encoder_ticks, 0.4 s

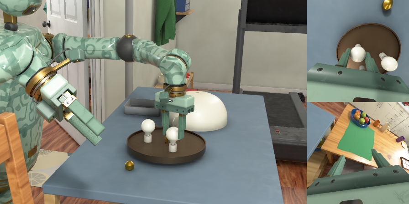R joints 138 92 -103 131 -141 86 -19, 510 -425 242, 78 -13 -62, 31 -77 56, 80. L joints 107 6 -93 62 -120 107 -95, 606 24 82, 1 -1 -100, -90 44 -1, 44. Torso joints 220. Base. Camera 739 -1119 526, -16 94 -29, 98 17 2
3622,3095,870,3534,441,3026,1830,80,3263,2119,988,2751,681,3268,969,44,220,0,0,2048

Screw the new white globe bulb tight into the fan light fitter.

3622,3095,870,3534,441,3025,1830,80,3257,2120,997,2752,669,3275,1090,59,220,0,0,2048
